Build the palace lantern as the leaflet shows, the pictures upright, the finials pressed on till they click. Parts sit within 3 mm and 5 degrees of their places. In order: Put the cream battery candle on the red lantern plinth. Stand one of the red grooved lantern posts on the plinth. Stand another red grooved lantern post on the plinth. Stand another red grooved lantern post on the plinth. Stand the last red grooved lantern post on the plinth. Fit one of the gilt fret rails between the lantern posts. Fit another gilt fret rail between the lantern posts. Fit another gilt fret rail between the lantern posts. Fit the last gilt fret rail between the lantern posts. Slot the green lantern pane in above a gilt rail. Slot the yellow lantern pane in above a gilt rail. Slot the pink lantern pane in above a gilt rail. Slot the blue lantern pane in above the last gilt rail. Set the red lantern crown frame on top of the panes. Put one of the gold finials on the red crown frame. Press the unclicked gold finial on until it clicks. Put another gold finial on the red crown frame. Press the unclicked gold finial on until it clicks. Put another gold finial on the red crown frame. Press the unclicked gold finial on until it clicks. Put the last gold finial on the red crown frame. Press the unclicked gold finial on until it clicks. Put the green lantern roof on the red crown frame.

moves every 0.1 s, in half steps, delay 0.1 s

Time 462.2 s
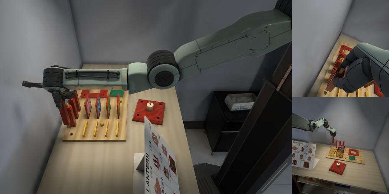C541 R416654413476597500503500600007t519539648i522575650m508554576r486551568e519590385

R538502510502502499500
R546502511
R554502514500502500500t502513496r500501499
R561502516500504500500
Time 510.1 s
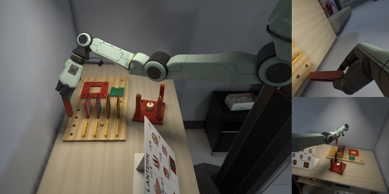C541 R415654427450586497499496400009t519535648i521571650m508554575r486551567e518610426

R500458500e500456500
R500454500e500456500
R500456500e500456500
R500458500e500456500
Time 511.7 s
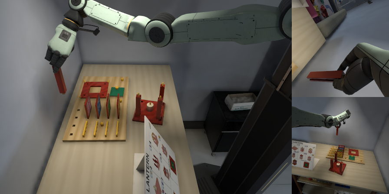C541 R415616427449586497499496400009t519535648i521571650m508554575r486551567e518572426

R500456500e500456500
R500456500e500456500
R500456500e500458500
R502460499e500460500
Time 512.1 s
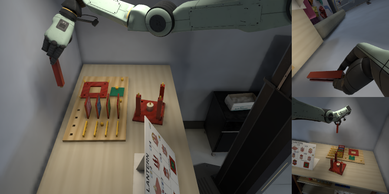C541 R415606428449586497499496400009t519535648i521571650m508554575r486551567e518562426

R502462499e500460500
R500464500e500458500
R500470500e500462500
R500478500e500474500
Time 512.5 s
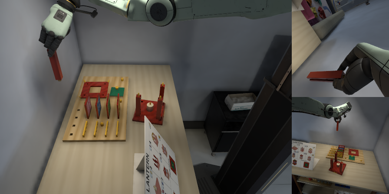C541 R415598428449586497499496400009t519535648i521571650m508554575r486551567e518553426

R500486500e500486500
hold
hold
hold
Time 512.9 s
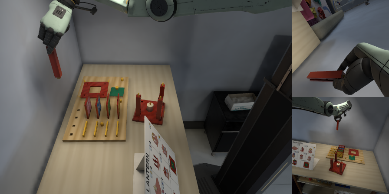C541 R415597428449586497499496400009t519535648i521571650m508554575r486551567e518551426

hold
R509500501498508501500
R515504505498516501500
R522512509500522500500
R525510510500526500500
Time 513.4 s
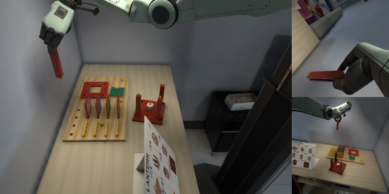C541 R417597429449586501491496401009t519535648i521571650m508554575r486551567e523564425

R527512509500528500500
R529514511500532500500
R533516514500536500500
R533516516500538500500
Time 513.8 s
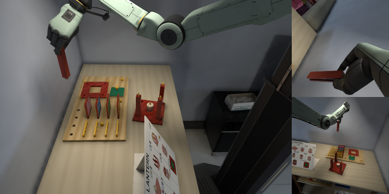C541 R423600432451586513468496406009t519535648i521571650m508554575r486551567e532581421

R533516516500538500500
R533516514500538500500
R533516514500536500500
R533516514500536500500
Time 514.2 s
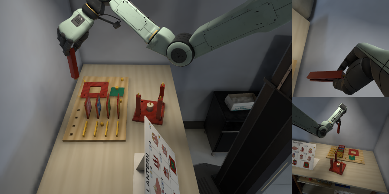C541 R431604436457586526441495419009t519535648i521571650m508554575r486551567e541593417

R533516514502538499500
R533516514502538499500
R531516514500538500500
R531516516500538500500
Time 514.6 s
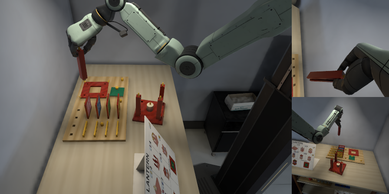C541 R439608440466586538420495440009t519535648i521571650m508554575r486551567e549601411

R531516516502538499500
R531514514502538499500
R531514514502536499500
R531516516502538499500
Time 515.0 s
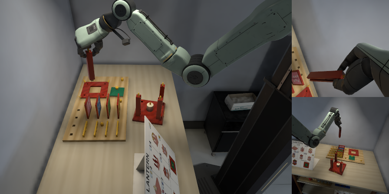C541 R447611444479586546406495466009t519535648i521571650m508554575r486551567e555606407

R531518516499538498500
R530516517500538500500
R530516517502538499500
R531514516502538499500
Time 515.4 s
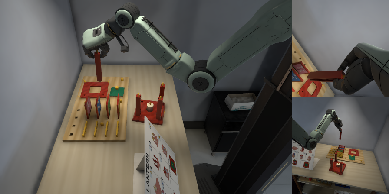C541 R454615448493587550400495495009t519535648i521571650m508554575r486551567e558609403

R531516516501538497500
R532516518501538497500
R530514519502536499500
R530516519502536499500
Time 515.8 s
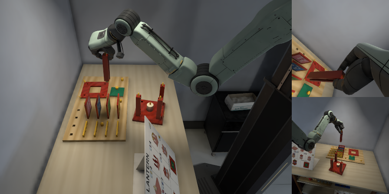C541 R463619453510586549404495527009t519535648i521571650m508554575r486551567e560611401

R530516517500538500500
R530516517499538498500
R530516519501538497500
R530516519502538499500
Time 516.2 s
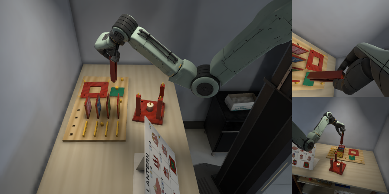C541 R470622456522587545414496551009t519535648i521571650m508554575r486551567e559610400

R530514519500538500500
R531514521499538498500
R533516520499538498500
R533516520500536500500
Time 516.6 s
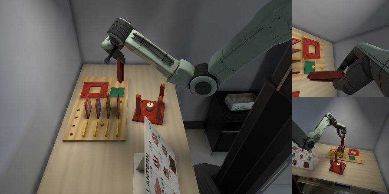C541 R477626460535587536433496574009t519535648i521571650m508554575r486551567e557609401

R531516521502536499500
R531514521501538497500
R533514520499538498500
R534516522500538500500
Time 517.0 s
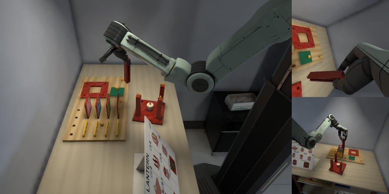C541 R485629464544586525457496590009t519535648i521571650m508554575r486551567e554607403

R532518523500538500500
R534520522499536498500
R534526522499536498500
R533534520500538500500
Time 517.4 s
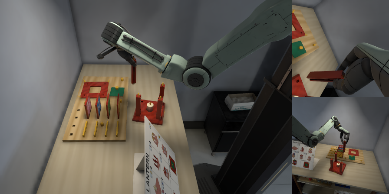C541 R493634469549586511485496599009t519535648i521571650m508554575r486551567e552604407

R534544522500538500500
R533564520500536500500
R528582518500530500500
R519596512500520500500
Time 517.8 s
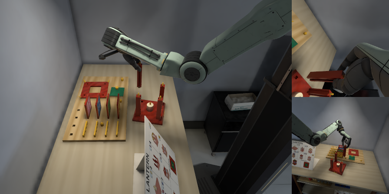C541 R500647473550586496514496599009t519535648i521571650m508554575r486551567e550602412

R511596507500510500500
R503578501
R499554498501500502500t503514496i502488496
R499526498
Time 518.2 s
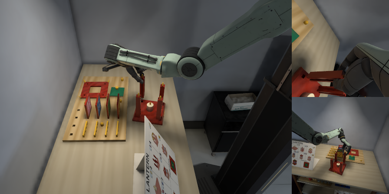C541 R502667474551586492521496598009t520535648i521572650m508554575r486551567e548600414

hold
hold
hold
R501504504496498501500
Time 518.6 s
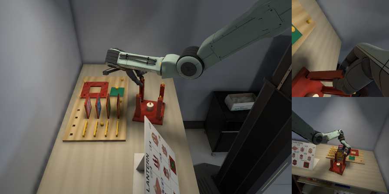C541 R502668474550586493521496598008t520535648i521572650m508554575r486551567e548600414

R502506506494494500500
R504508505
R503508501
R500510500
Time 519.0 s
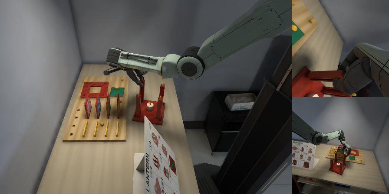C541 R503670475550586491519499598008t520535648i521572650m508554575r486551567e549600414

R500512500
R500514500t501513497i502487496
R500512500
R500506500
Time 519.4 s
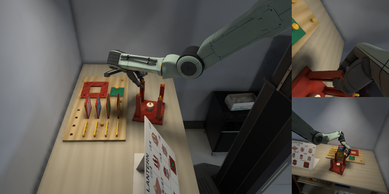C541 R503672475551586491519499598008t520535648i521572650m508554575r486551567e548599415

hold
hold
R500500500t501510497i502490497
R500502500t500503499i500497499
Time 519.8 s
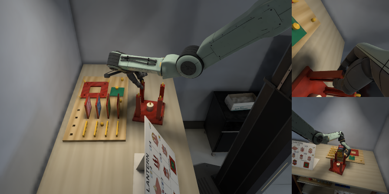C541 R503673475550586492518499598009t520535648i521572650m508554575r486551567e548599415

Rt500499500i500501500
hold
Rt500499500i500501500
R500496500
R500478500t500497500i499503500
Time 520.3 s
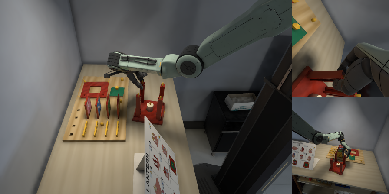C541 R503673475550586492518499598012t520533648i521574650m508554575r486551567e548599415

R499456498498498501500t501494500i499508500m500499503r500499503
R494440489499492503500t500495500m500499505r500498507
R491430482501488504500t500498500m500499509r500497508
R483438472502480506500t500501500m500501506r500499507
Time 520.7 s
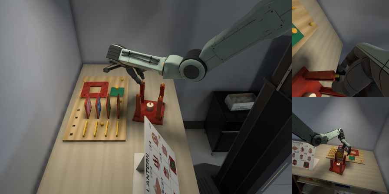C541 R501660473549587494513499599020t520528648i520582650m508552581r486549574e552604411

R476458462500472506500t500502500m500500503r500500505
R472482457501466508500m499500503r500500503
R469498456500464511500r500500502
R471508455499466509500m500500503
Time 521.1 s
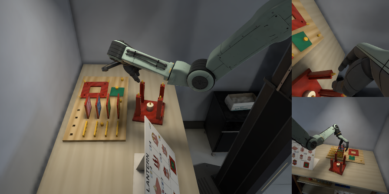C541 R495655464542591506489499599019t520530648i520582650m508552586r486549579e559610404

R472516457497466510500m500500503
R472520457498464511500
R472520459498466511500m500500502
R472522457495466510500
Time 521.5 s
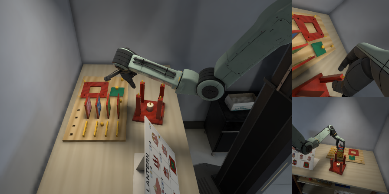C541 R488659455532593515463498593018t520530648i520583650m508552589r486549580e567614398

R472522457493466511500
R472522459493464511500
R472520459493464511500
R472522459493466511500
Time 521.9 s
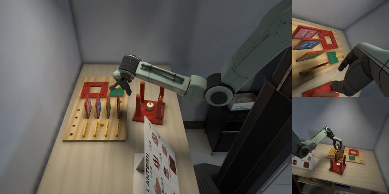C541 R481664446521596518439499579018t520530648i520583650m508552589r486549580e574617395

R470522460493466509500
R470522460491466510500
R471522462491464510500
R471522462490464508500
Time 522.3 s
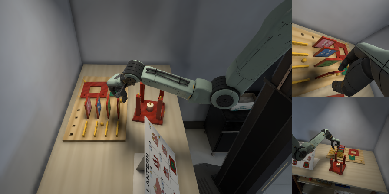C541 R474669437510598517420498560018t520530648i520583650m508552589r486549580e579619394

R471522462490466508500
R471524462490466508500
R471528462489464506500
R469536462487464505500
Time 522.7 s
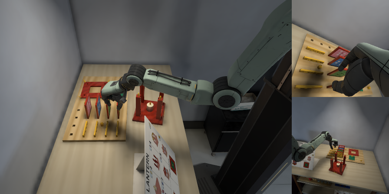C541 R466675427501599511406498533018t520530648i520583650m508552589r486549580e579619395

R469546462487466505500
R472562465489468504500
R476578470491472503500
R485574482492482503500
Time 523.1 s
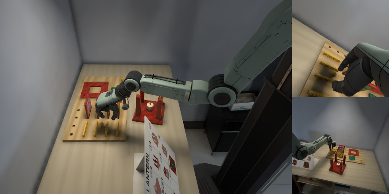C541 R461688420498600504401498512018t520530648i520583650m508552589r486549580e574617397

R494560494
R500538500
R502514499
hold
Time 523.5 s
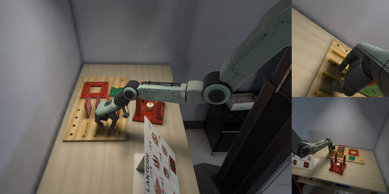C541 R460696419498600502401497510018t520530648i520583650m508552589r486549580e571616398

hold
R496520501i500498499
R492540503500498500500t499503501i500494500
R493536505t499504500
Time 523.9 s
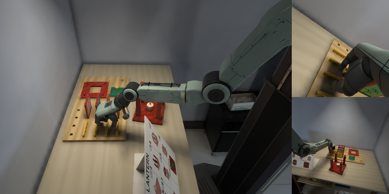C541 R459701419498600502400497509017t520530649i520580650m508552589r486549580e569615398

R497524503t500505500
Rt500505500i501494500
R501502497t500504500i501494500
Rt500505500i501494500
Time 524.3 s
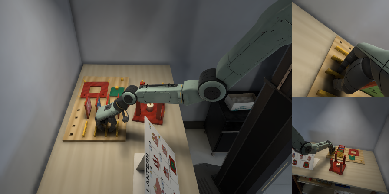C541 R459704419497600502400497509008t519535649i521573651m508552589r486549580e567614399

Rt501506500i501494500
Rt501506500i501494500
Rt500506500i500494500
Rt500507499i500494499
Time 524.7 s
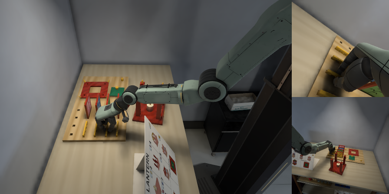C541 R459703419498600502400497509000t519540649i522566651m508552589r486549580e567614399

Rt500507499i500498499
R500504500t501505498i501494498
Rt501508497i501491497m500500497r500500496
R500504500t501507498m500500496
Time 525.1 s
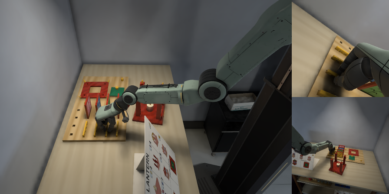C541 R459704419497600502400497509000t519542649i522565651m508552589r486549579e567614399

R500504500m500500496
Rm500500496r500500497
R502500499m500500496r500500497
R502482499
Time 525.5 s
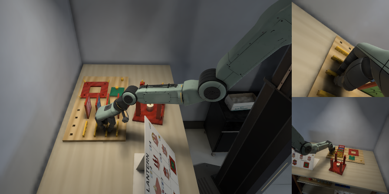C541 R459703419498600502400497509000t519542649i522565651m508552582r486549573e567614399

R504456499500502500500m500500496r500501497
R510434498500506500500
R518422496500512500500
R528420494500520500500m500501498r500501498
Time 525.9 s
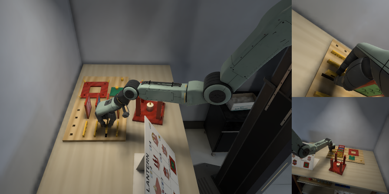C541 R461690419497600502401497514000t519542649i522565651m508552579r486550571e575617396

R538424493500528500500
R544436492500534500500
R547448494499536498500
R547460496499536498500
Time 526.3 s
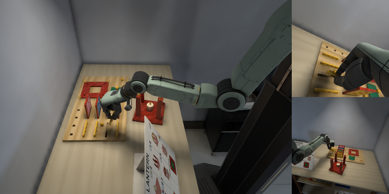C541 R470676417497600502407496537000t519542649i522565651m508553578r486551569e586621392

R546468498501538497500
R543474501501538497500
R543478506499538498500
R541478508499538498500
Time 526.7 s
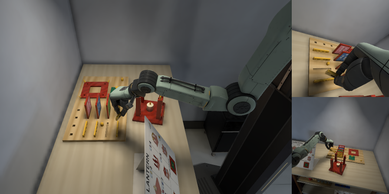C541 R480669418498600503422496562000t519542649i522565651m508553578r486551569e593622390

R541478508499538498500
R540478511501536497500
R538480516501536497500
R537480519499538498500
